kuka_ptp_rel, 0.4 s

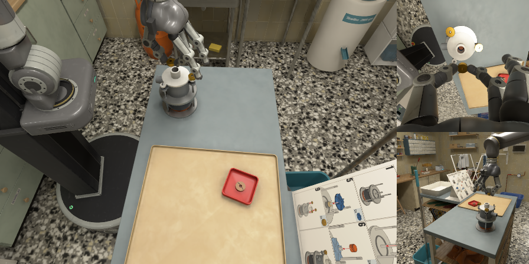R joints 0 -4 -9 109 -26 87 -4, 464 -60 1105, 1 0 -100, 87 -49 1, 20, tips 0 -23 175, 30 94 176, 0 20 178, -30 95 176. Torso joints 676. Camera 476 -603 1563, 6 53 -85, 99 -14 -2

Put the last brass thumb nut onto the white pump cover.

PTP_REL {A1 0.53, A2 -3.61, A3 -0.37, A4 6.73, A5 0.95, A6 -3.99, A7 0.65}
GRIP(5.1)
